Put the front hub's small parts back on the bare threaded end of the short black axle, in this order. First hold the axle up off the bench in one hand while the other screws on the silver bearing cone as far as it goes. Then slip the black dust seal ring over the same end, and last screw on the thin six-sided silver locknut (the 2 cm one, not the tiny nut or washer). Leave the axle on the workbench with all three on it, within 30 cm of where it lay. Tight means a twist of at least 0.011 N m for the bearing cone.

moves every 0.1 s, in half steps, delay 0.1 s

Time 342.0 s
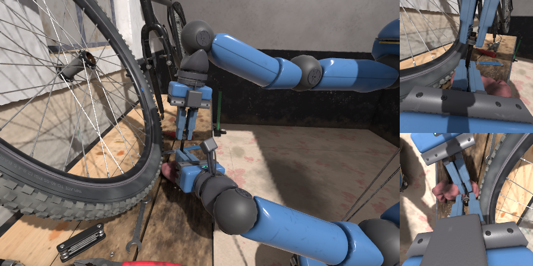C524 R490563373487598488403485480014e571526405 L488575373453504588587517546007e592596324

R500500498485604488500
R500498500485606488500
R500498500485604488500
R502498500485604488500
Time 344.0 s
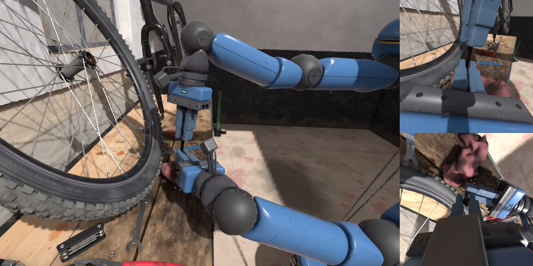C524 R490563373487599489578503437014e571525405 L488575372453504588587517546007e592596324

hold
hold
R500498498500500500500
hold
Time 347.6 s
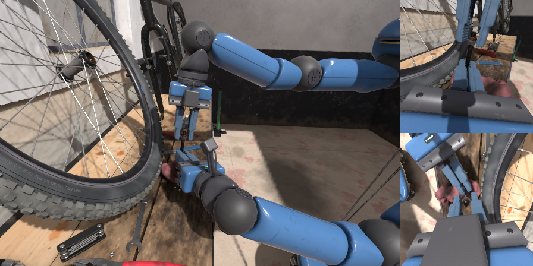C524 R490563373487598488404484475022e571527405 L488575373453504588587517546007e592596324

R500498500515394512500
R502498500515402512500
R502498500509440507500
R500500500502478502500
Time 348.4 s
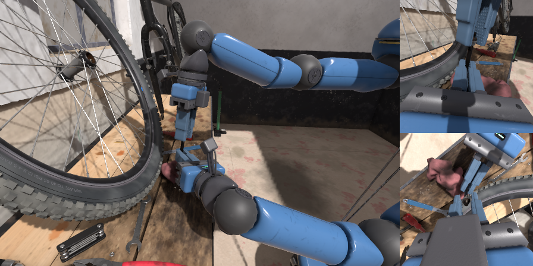C524 R490563373487598488460484410022e571525405 L488575373453504588587517546007e592596324

hold
hold
R500500500500500500497
hold
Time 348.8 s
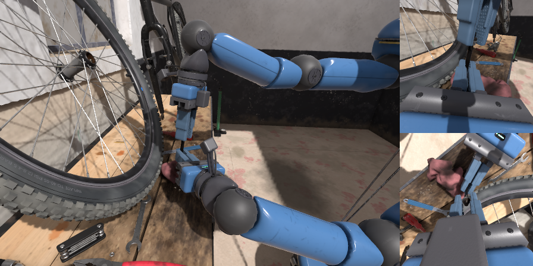C524 R490563373487598488460484410019e571526405 L488575373453504588587517546007e592596324

R500498500500500500497
hold
R502498500500500502497
hold
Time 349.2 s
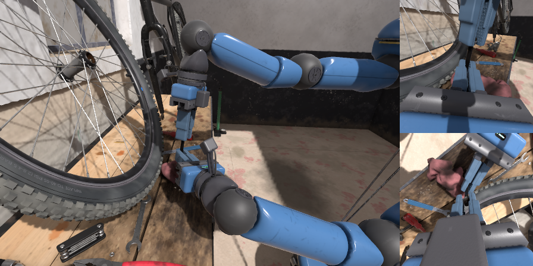C524 R490563373487599489460484410014e571527405 L488575372453504588587517546007e592596324

hold
R500498498498508498500
R500498498495544495500
R500498500489584490500
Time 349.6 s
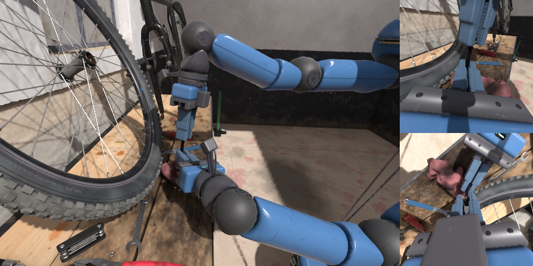C524 R490563373487598488458484411014e571526405 L488575373453504588587517546007e592596324

R500498500485602488500
R500498500485604488500
R500498500485604488500
R502498500485604488500
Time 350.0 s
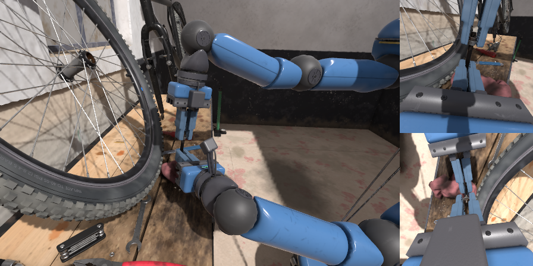C524 R490563373487598489409483461014e571526405 L488575372453504588587517546007e592596324

R502498500485604488500
R500498500485606488500
R500498498485604488500
R500498498485604488500
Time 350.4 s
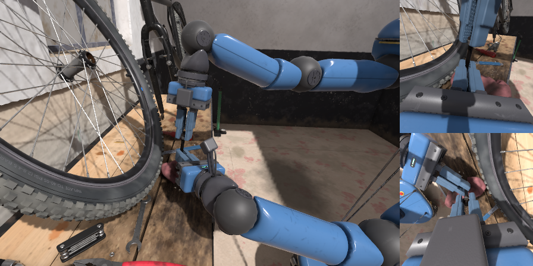C524 R490563373487598488408492539014e571527405 L488575373453504588587517546007e592596324

R500498500485604488500
R500498500487604488500
R500498500487604488500
R502498500485606490500
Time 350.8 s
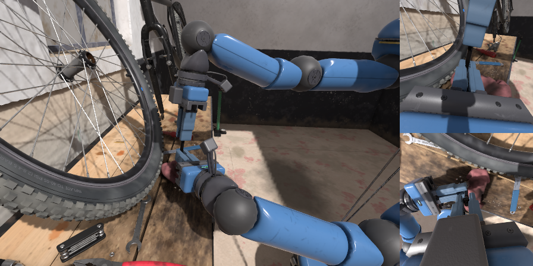C524 R490563373487599489473507596014e571526405 L488575373453503588587517546007e592596324

R502498500485606490500
R500498500485604488500
R500498500485604488500
R500498500485606488500
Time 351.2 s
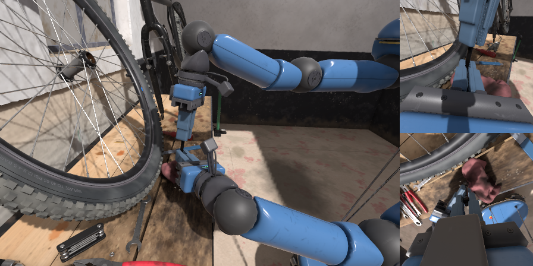C524 R490563373487599489541515590014e571527405 L488575373453503588587517546007e592596324

R500498500485606488500
R500498500485604490500
R500498500485604490500
R500498500485604488500
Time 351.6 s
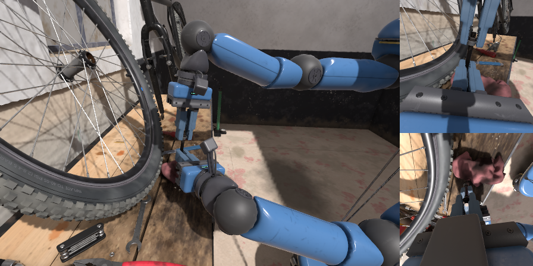C524 R490563373487599489594516531014e571526405 L488575373453504588587517546007e592596324

R500498498485606488500
R502498500485604488500
R502498500485604488500
R500498500487598490500
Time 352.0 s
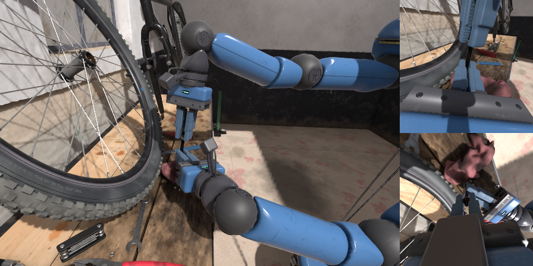C524 R490563373487599489589506454014e571526405 L488575373453504588587517546007e592596324

R500498500493560495500
R500498498496522497500
hold
hold
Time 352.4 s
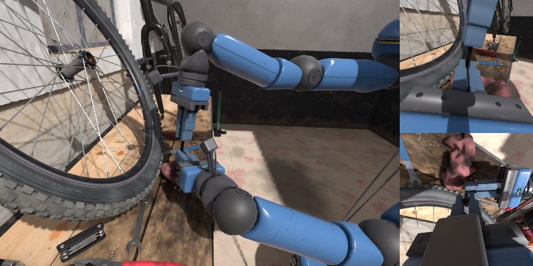C524 R490564373487599489558498418014e571526405 L488575372453504588587517546007e592596324

hold
hold
R502498500500500500508
hold
hold
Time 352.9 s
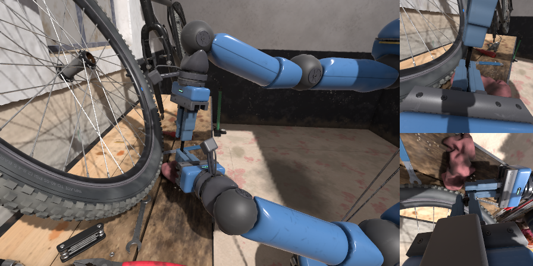C524 R490563373487599489558498418014e571526405 L488575373453503588587517546007e592596324

hold
R500498500
hold
R500498500504476503500
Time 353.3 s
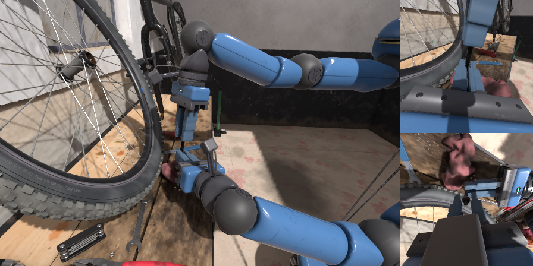C524 R490563373487599489558498418022e571525405 L488575373453504588587517546007e592596324

R502498500509434509500
R502498500513404512500
R500502500515396512500
R500500500515396512500
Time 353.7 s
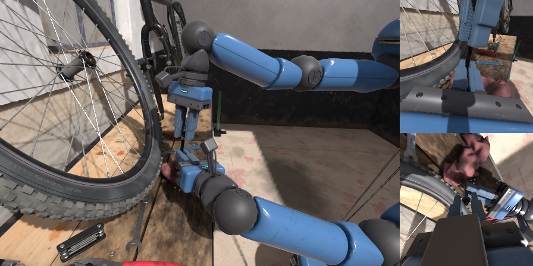C524 R490563373487599489591508459022e571526405 L488575373453504588587517546007e592596324

R502500500515396512500
R502498500515396512500
R500500500515394512500
R500500500515394512500
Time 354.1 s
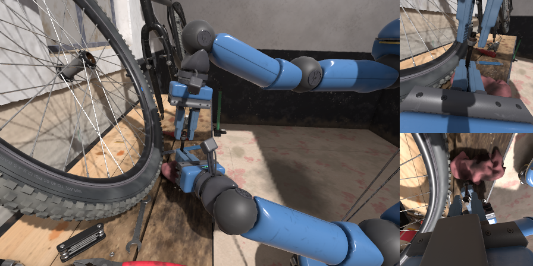C524 R490563373486598489592517536022e571527405 L488575373453504588587517546007e592596324

R500498500515396512500
R502498500515396512500
R502498500515396512500
R500500500515394512500
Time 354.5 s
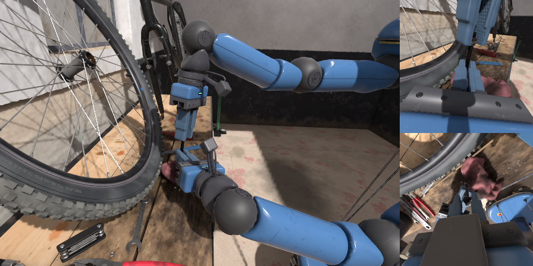C524 R490563373486598489536515592022e571527405 L488575373453504588587517546007e592596324

R500498500515396512500
R500498500515396512500
R502500500515396512500
R502498500515396512500
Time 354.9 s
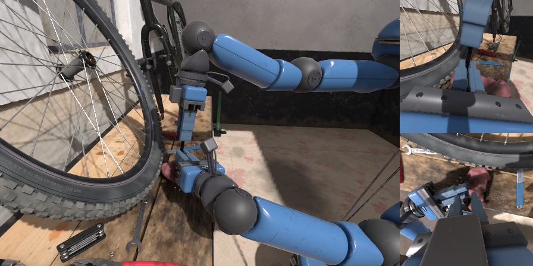C524 R490563373486598489459505591022e571527405 L488575373453504588587517546007e592596324

R500500500515396512500
R500498500515394512500
R502498500515396512500
R502498500515396512500
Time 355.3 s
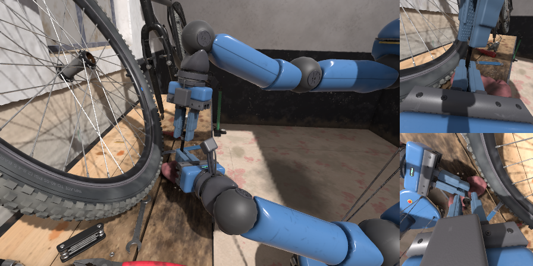C524 R490563373486598488404490525022e571527405 L488575373453504588587517546007e592596324

R500500500515396512500
R500498500515394512500
R502500500515396512500
R502500500515396512500
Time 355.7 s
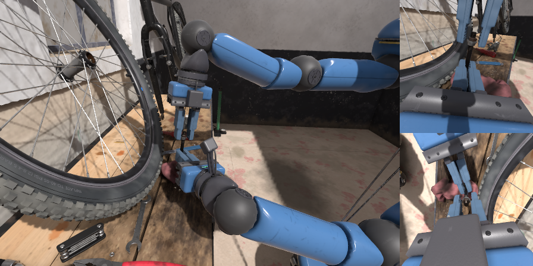C524 R490563373487598488412483456022e571526405 L488575373453504588587517546007e592596324

R500500500515396512500
R500498500511418510500
R500498500505460505500
hold
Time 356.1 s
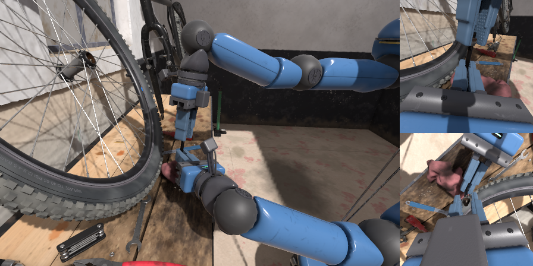C524 R490563373487598489459484410022e571526405 L488575373453504588587517546007e592596324

hold
R502498500500500500497
hold
hold
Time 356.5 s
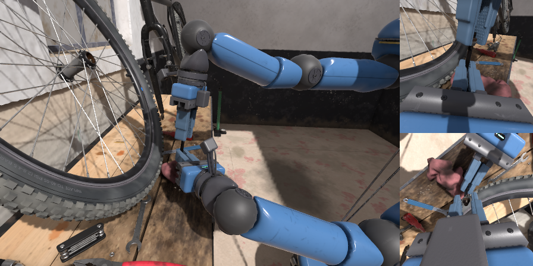C524 R490563373487598489460484410022e571526405 L488575373453504588587517546007e592596324

R500500500500502500496
hold
R502498500500500500497
R502498500
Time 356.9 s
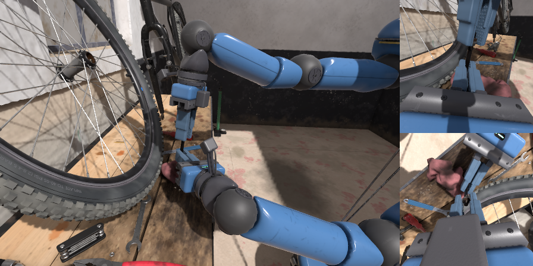C524 R490563373487599489459484410015e571526405 L488575373453504588587517546007e592596324

R500500500500500500497
hold
hold
R500498500496524497500
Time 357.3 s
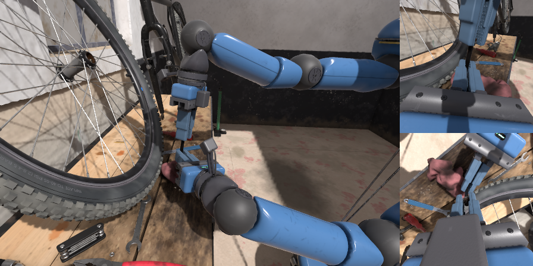C524 R490563373487599489459485410014e571525405 L488575372453504588587517546007e592596324

R500498500491566493500
R500498500487594490500
R500498498485604490500
R500500498485606488500
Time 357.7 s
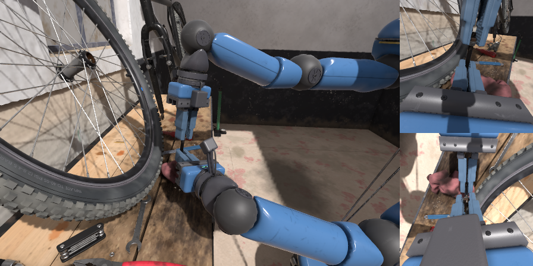C524 R490563373487598489419483444014e571526405 L488575373453504588587517546007e592596324

R500500500485604488500
R500500500485604488500
R502500500485606488500
R500498500485606488500
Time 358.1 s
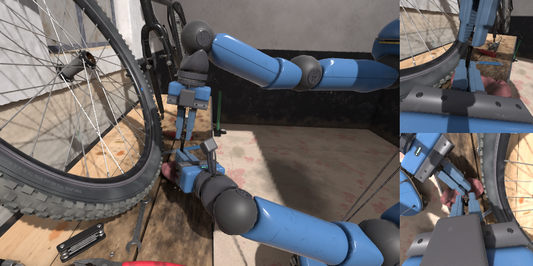C524 R490563373487598488403489520014e571526405 L488575373453504588587517546007e592596324

R500500500485606488500
R500498500485606488500
R502500500485604488500
R500498498485604488500
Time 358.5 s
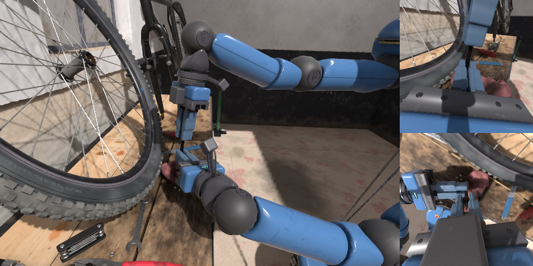C524 R490563373487598489447503585014e571527405 L488575373453504588587517546007e592596324

R500500498485606488500
R500498500485606488500
R502500500485604488500
R500498500485604488500
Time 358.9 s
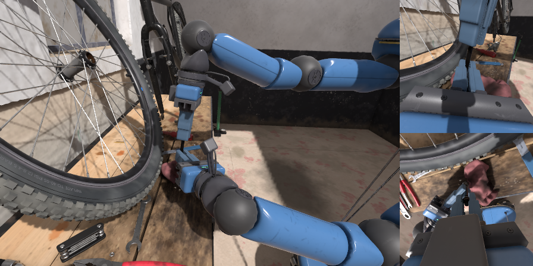C524 R490563373487598489533515593014e571527405 L488575372453504588587517546007e592596324

R500498500485606488500
R500498500485606488500
R502500498485606488500
R500498498489582490496
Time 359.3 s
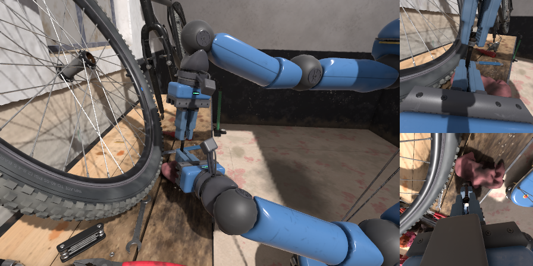C524 R490563373487599489591516539015e571526405 L488575373453504588587517546007e592596324

R500498500495538495500
R500498500498510500500
hold
R500498500500500500508
